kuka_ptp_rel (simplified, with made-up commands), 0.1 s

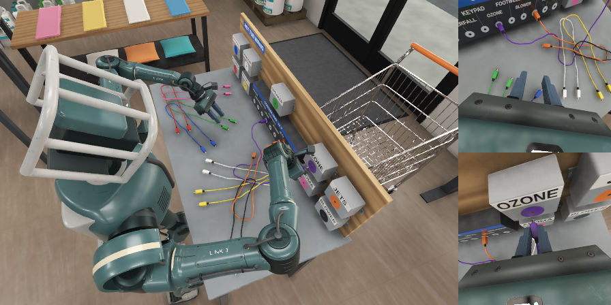R joints 100 17 -107 87 -120 65 81, 612 -36 1036, 64 2 -77, 1 -100 -1, 14. L joints 108 95 -118 121 -85 43 -19, 423 337 999, 50 -41 -76, -64 -77 -1, 32. Torso joints 439. Base. Camera 194 -403 1824, 20 54 -82, 94 -34 1

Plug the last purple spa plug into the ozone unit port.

R: PTP_REL {A1 -0.06, A2 -0.05, A3 0.07, A4 -0.48, A5 0.13, A6 -0.16, A7 -0.42}
R: GRIP(0.4)
L: PTP_REL {A1 0.01, A2 0.05, A3 0.02, A4 0.05, A5 -0.02, A6 0.02, A7 0.01}
